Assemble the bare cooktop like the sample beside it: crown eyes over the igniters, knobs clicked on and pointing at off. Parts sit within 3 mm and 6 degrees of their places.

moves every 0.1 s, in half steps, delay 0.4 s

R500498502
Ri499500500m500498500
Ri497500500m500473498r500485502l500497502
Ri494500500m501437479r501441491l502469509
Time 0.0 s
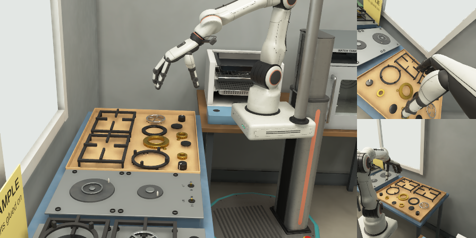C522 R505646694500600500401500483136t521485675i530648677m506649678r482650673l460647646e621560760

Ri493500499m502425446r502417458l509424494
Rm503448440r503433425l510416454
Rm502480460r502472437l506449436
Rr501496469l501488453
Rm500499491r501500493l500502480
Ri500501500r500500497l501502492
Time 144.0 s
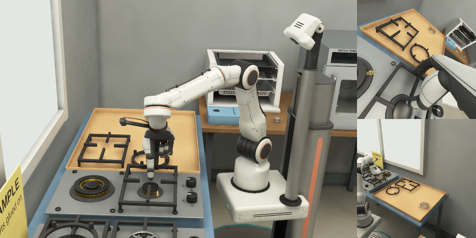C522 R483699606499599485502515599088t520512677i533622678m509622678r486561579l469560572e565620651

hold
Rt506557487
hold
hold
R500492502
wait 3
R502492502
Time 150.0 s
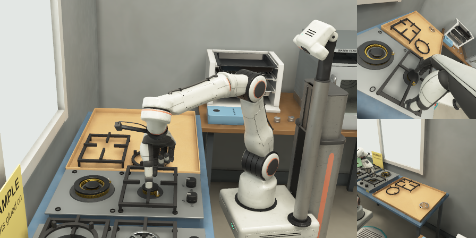C522 R484688569499599486501514599104t521504677i534629678m509630678r486557594l469555584e566620615

hold
hold
hold
hold
R494498522t500498500i500502500m500501500
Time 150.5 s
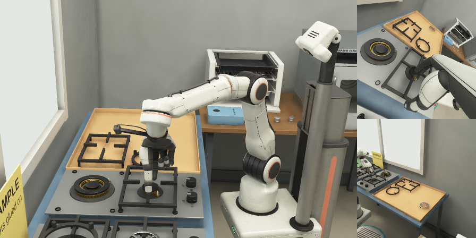C522 R484688565499599485501515599104t521504677i534629678m509630678r486557594l469555584e566620610

R485498545
R475498568
R469498582
R466498593
R465498599
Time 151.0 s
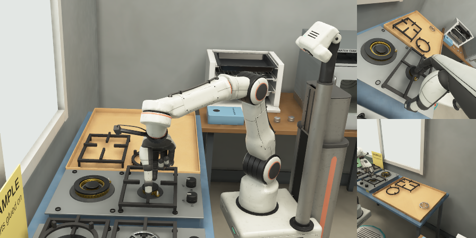C522 R483688567499599486501514599106t521503677i534630678m509630678r486557594l469555584e567619612

R463498599
R463498599
R463498599
R465500599
R465500599504500502500
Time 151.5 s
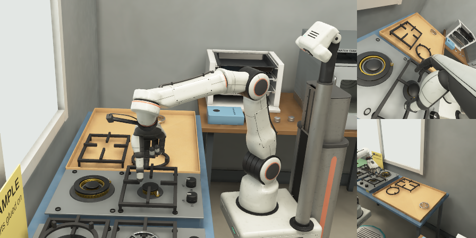C522 R474688591500599484501516599107t521502677i534631678m509630678r486557594l469555584e569617619

R463500599
R462500597
R463500599
R463500599502500502500
R463502599
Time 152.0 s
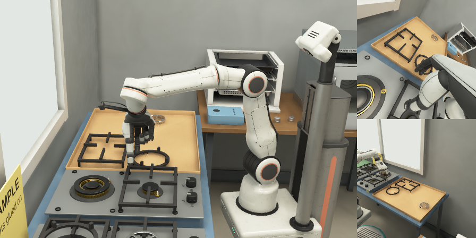C522 R464688615500599485501515599107t521502677i534631678m509630678r486557594l469555584e568617623

R463502599
R464502597502500502500
R464502597
R462504597
R462506597
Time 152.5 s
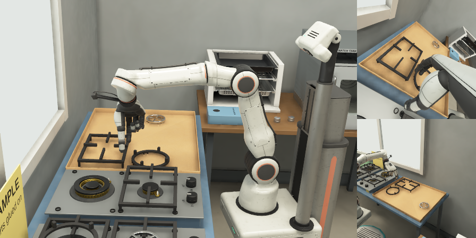C522 R454689642500599485500515599107t521502677i534631678m509630678r486557594l469555584e562619628

R462508597
R464510597502500502500
R464514595
R464522593
R466534587504500502500
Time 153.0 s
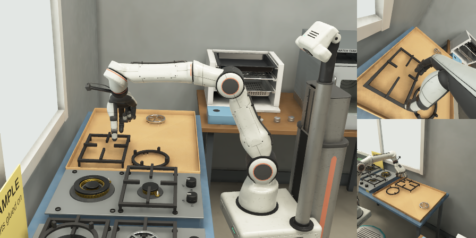C522 R443690669500599485500515599107t521502677i534631678m509630678r486557594l469555584e551623634

R474548566
R485558543502500502500
R493552519
R498538504
R500520498
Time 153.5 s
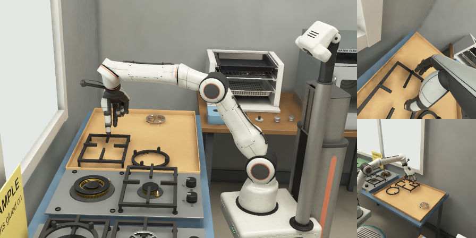C522 R434696695501599485500515599107t521502677i534631678m509630678r486557594l469555584e538632644

hold
hold
hold
hold
R502498498
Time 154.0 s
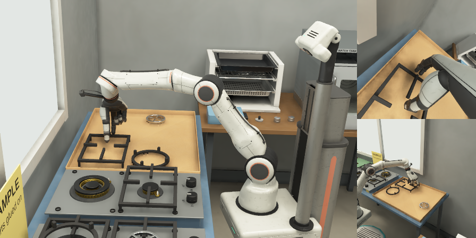C522 R431708701501599486500514599107t521502677i534631678m509630678r486557594l469555584e535635646

R502498496
hold
hold
hold
R502506500
R500514500500502500500
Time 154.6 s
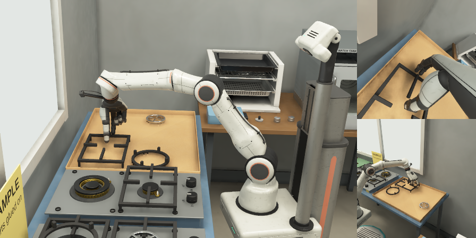C522 R431708700500599486500514599107t521502677i534631678m509630678r486557594l469555584e535634646

R500516500
R500510500
R502504500
hold
hold
Rt501502500i500498500m500497500
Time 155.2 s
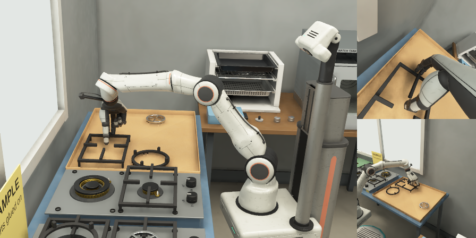C522 R431711700500599486501514599107t521502677i534631678m509630678r486557594l469555584e534635646

Rt501504500i500495500m500495500
hold
Rt500504500i500495500m500495500
Rt500504500i500495500m500495500
Rt500504500i500495500m500495500
Rt500504500i500495500m500500499
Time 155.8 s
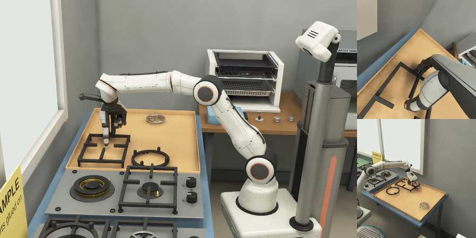C522 R431712700500599486501514599103t521504677i534629678m509628678r486557594l469555584e534635646

Rt500509500m500496499
Rt501530498i499486500m500485498r500501497l501501497
Rt503550492i498476498m499475495r500500496l501501496
Rt504555489i498472497m499473494r500500496
R502492500494500500500t504557488i498470497m499471494r500500496l501501496
R502488502490500501500r500500496
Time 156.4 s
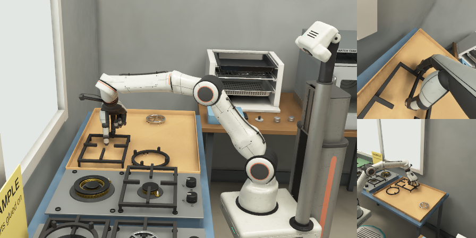C522 R431712700500599486501514599090t521510677i534622678m509622678r486557593l470556584e534635646

R500480502r500501496l500501497
R502472500i498470496r499501496l500501497
R502466498
R504466498r499501496l500501497
R502462500
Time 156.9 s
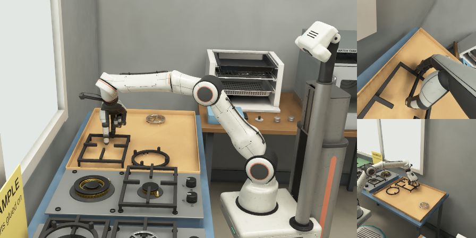C522 R431711700500599484501516599088t522511677i534621678m509621678r486557587l470557578e534635647

R502462500r500501497l500501497
R504470500r500502498
R504480500
R504484500
R504488500490500501500
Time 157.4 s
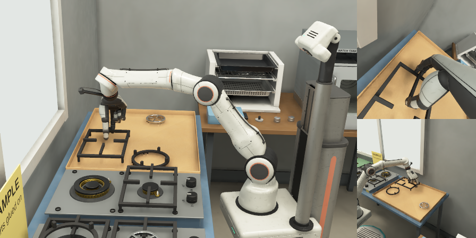C522 R430705700500599485500515599088t522511677i534621678m509621678r486558581l469559574e534635646

hold
R502492500490500501500
hold
R504492500492502501500
hold
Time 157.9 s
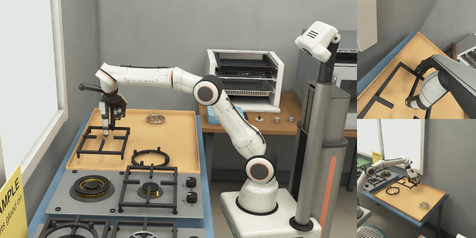C522 R431702700500599484500516599088t522511677i534621678m509621678r486560580l469560572e534635647

R504490498492500501500
R503484486
R504478474
R505474458
R504470444
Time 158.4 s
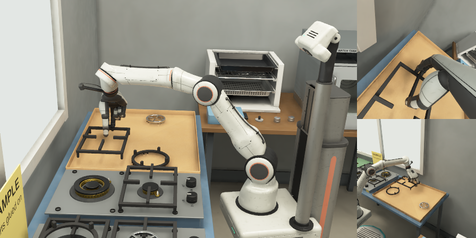C522 R431702700500598482501518598088t522511677i534621678m509621678r486560580l469560572e534635647

R505466427
R506466415
R506468407
R506470405494498498500
R505474403
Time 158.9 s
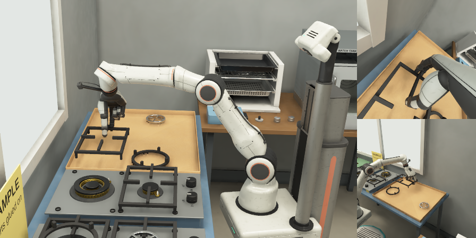C522 R431698690499598482501518598088t522511677i534621678m509621678r486560580l469560572e536633644

R504476406
R504476406
R505478403
R505480403
R506482405
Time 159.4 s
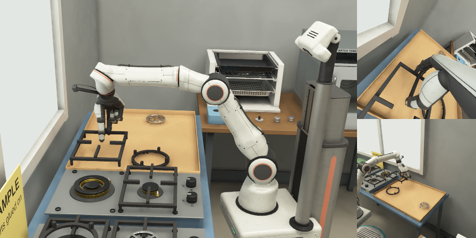C522 R431692664500599484500516599088t522511677i534621678m509621678r486560580l469560572e540629634

R505484403492498499500
R505488403
R503490404t502556487r500501499
R504492408492500501500
R504498418
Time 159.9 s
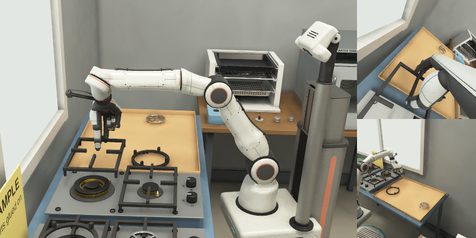C522 R432688637500599484500516599088t522511677i534621678m509621678r486560580l469560572e540629626

R503504432
R503514450
R502520468492498499500
R503522488
R502516498
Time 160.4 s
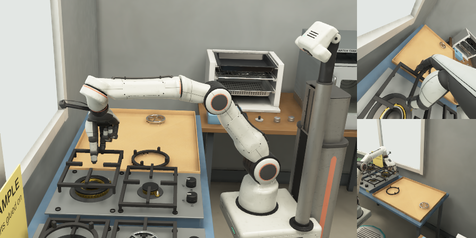C522 R433689612500599485500515599088t521512677i534621678m509621678r486561579l469560572e538632617

R502504504
R502494504
hold
hold
hold
